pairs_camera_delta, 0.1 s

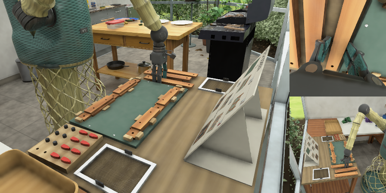R 81 -103 1157, 4 88 48, -52 43 -74, 51. Base. Camera 493, -5 -88 -48

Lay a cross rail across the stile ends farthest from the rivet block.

position x=+0 y=+5 z=+2 | base forward=+0 left=+0 turn_left=+0.0
